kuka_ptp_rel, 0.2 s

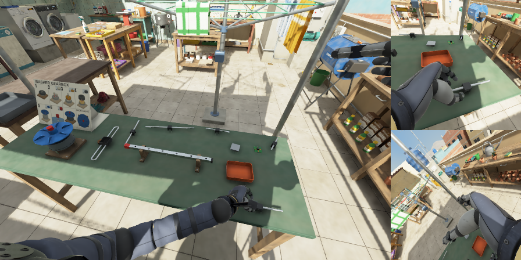R joints 127 63 -78 139 -116 97 -19, 460 -210 634, 81 49 -33, 48 -87 -11, 96, tips 15 -12 123, 21 106 124, 4 106 125, -13 107 122, -28 104 102. L joints 16 6 -62 91 -6 -45 86, 432 -164 53, 1 -66 -75, -100 -2 0, 22, tips 15 -21 125, 15 -72 126, 6 -44 75, -10 -40 66, -21 -39 60. Torso joints 823. Base. Camera 131 16 720, 71 14 -69, 20 -98 0

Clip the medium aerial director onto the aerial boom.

R: PTP_REL {A1 -0.02, A2 0.22, A3 0.02, A4 0.03, A5 0.01, A6 -0.12, A7 -0.12}
L: PTP_REL {A1 0.12, A2 -2.00, A3 -0.30, A4 -3.38, A5 -1.36, A6 1.84, A7 0.05}
L: GRIP(21.7)
